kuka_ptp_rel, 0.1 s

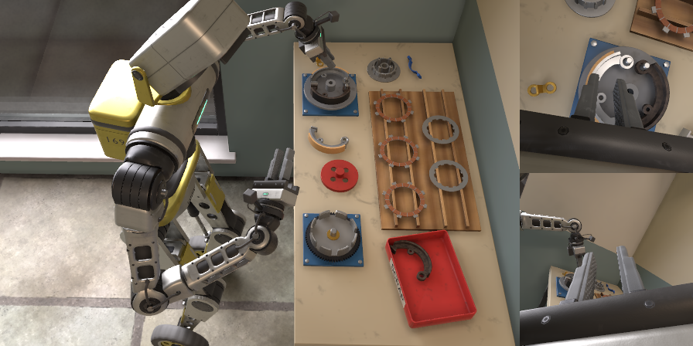R joints -1 23 -24 124 -61 51 -118, 299 15 269, 2 94 33, 75 -23 62, 27. L joints -29 39 43 122 -132 81 8, 326 502 106, 51 14 -85, 27 -96 0, 20. Torso joints 455. Base. Camera 483 -820 1435, -16 54 -82, 97 25 -2

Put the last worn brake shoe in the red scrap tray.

L: PTP_REL {A1 2.50, A2 1.86, A3 -4.12, A4 1.43, A5 -0.88, A6 3.06, A7 4.83}
L: GRIP(26.6)
